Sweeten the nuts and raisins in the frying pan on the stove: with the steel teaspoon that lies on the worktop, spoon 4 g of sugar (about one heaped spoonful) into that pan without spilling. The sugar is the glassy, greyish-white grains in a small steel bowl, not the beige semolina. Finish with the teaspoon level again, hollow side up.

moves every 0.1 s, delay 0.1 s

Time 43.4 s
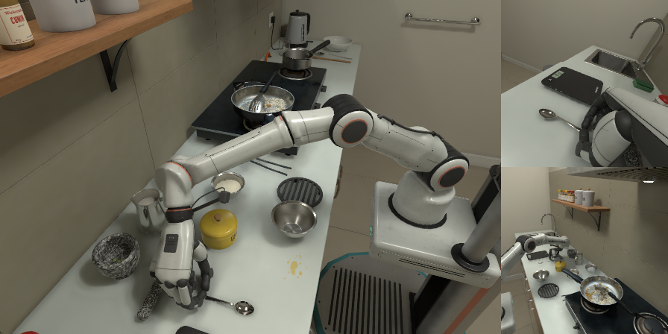C539 R470674349530595491470500405000t524556655i526575657m509561606r485557594l470555584e554589408

Rt500500499i500498499m499501500
Rt500500499m499501498r500500499l500500499
Rr500500498
Rm500500498l500500498
R501500501
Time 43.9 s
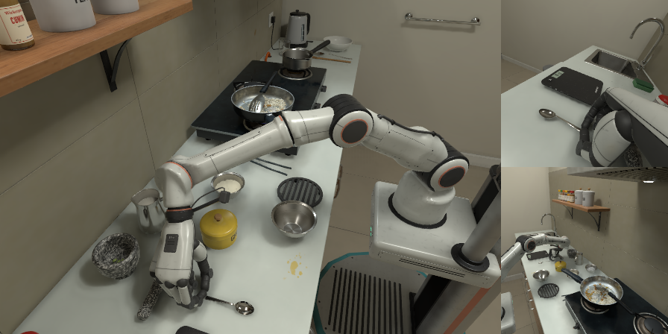C539 R470674349530595491470500405000t524556654i526575657m509562604r486557593l470555584e554589408

R501501500r500500499
R501503500
R502503500i501499499
R502503501
R501502501m499500499
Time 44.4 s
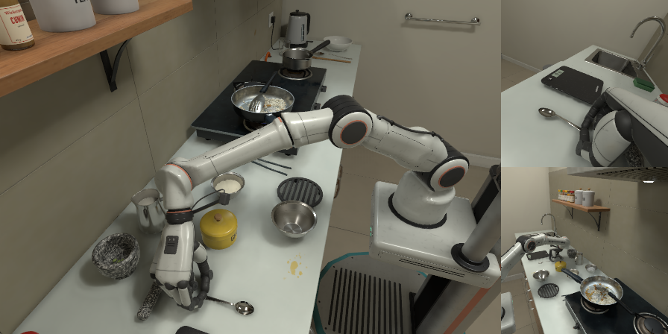C539 R470675349530595491470500405000t524556654i527574657m509562603r486557591l470555582e554589408

R501503501
R501503501
R501499501i500499500m501500500
hold
hold
